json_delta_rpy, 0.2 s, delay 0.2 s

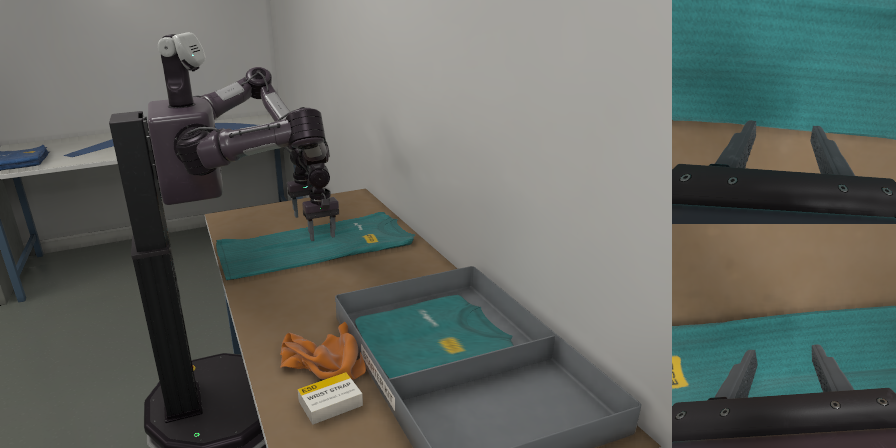R 434 -111 888, -1 0 -100, -100 -1 1, 60. L 434 104 888, 0 1 -100, -100 -1 0, 61. Base. Camera 12 -1690 1645, 26 88 -40, 95 -31 -5

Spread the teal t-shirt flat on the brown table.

{"right": {"position": {"x": 0.3, "y": 0.6, "z": -20.6}}, "left": {"position": {"x": -0.4, "y": 0.1, "z": -20.8}}}
